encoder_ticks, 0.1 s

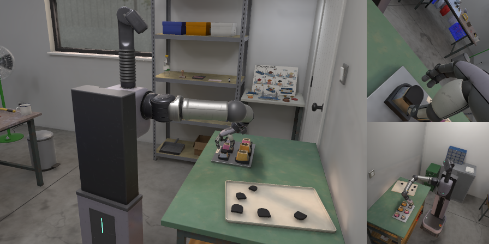R joints 97 75 63 85 132 75 77, 415 -321 895, 0 0 -100, -17 99 0, 44, tips 13 11 105, 20 68 106, 5 67 105, -8 34 56. Torso joints 798. Base. Camera -926 -713 1505, 86 40 -33, 43 -90 2
3153,2906,2765,3013,3550,2900,2922,44,13,11,105,20,68,106,5,67,105,-8,34,56,798,0,0,2048

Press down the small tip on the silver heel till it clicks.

3152,2905,2764,3011,3551,2898,2920,20,13,24,105,20,55,106,5,54,105,-8,34,55,798,0,0,2048
